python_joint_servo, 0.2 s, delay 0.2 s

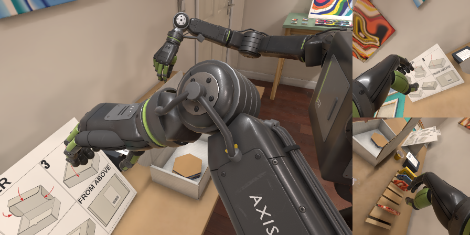R joints 73 38 -47 58 92 -85 -70, 616 -266 186, 19 -1 -98, 16 99 2, 20, tips 15 30 124, 23 64 125, 6 64 125, -10 40 66, -21 39 59. L joints 81 79 -49 125 65 -74 45, 471 326 353, 38 0 -93, -93 1 -38, 40, tips 15 -19 124, 21 -74 125, 4 -75 126, -12 -75 122, -28 -77 109. Torso joints 452. Base. Camera 273 529 614, 29 -75 -60, -94 -33 -5
right.servo_j([1.275, 0.659, -0.825, 1.010, 1.613, -1.480, -1.228])
right.gripper.move(0.020)
right.move_thumb(0.015, 0.030, 0.124)
right.move_index(0.023, 0.064, 0.125)
right.move_middle(0.006, 0.064, 0.125)
right.move_ring(-0.010, 0.040, 0.066)
right.move_little(-0.021, 0.039, 0.059)
left.servo_j([1.407, 1.384, -0.862, 2.190, 1.140, -1.289, 0.784])
left.gripper.move(0.040)
left.move_thumb(0.015, -0.019, 0.124)
left.move_index(0.021, -0.074, 0.125)
left.move_middle(0.004, -0.075, 0.126)
left.move_ring(-0.012, -0.075, 0.122)
left.move_little(-0.028, -0.077, 0.109)
torso.move(0.452)
base.move(0.000, 0.000, 0.000)

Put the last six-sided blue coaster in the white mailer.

right.servo_j([1.322, 0.440, -0.912, 0.865, 1.536, -1.371, -1.185])
right.move_ring(-0.010, 0.040, 0.067)
left.servo_j([1.405, 1.388, -0.862, 2.192, 1.140, -1.284, 0.786])
left.gripper.move(0.041)
left.move_thumb(0.015, -0.019, 0.125)
left.move_index(0.021, -0.075, 0.126)
left.move_middle(0.004, -0.075, 0.125)
left.move_little(-0.027, -0.077, 0.109)
torso.move(0.453)
